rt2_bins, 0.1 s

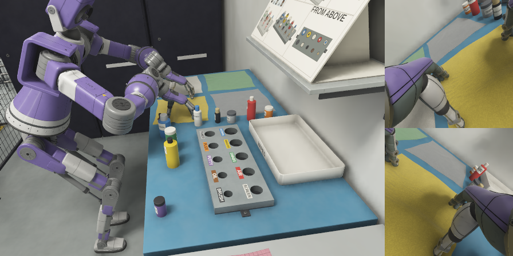R 495 -94 16, 1 0 -100, 100 -6 1, 96, tips 15 -9 124, 21 102 125, 4 102 126, -13 102 122. L 509 91 18, 1 0 -100, -100 6 -1, 95, tips 15 9 124, 21 -102 125, 4 -102 125, -13 -103 122. Base. Camera 482 -1158 597, 5 85 -52, 99 -10 -8

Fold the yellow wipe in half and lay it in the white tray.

0 128 128 127 128 128 128 1 128 128 128 128 128 128 128 128 128 128 128 128 128 128 127 128 128 128 1 128 128 128 128 128 128 128 128 128 128 128 128 128 128 128
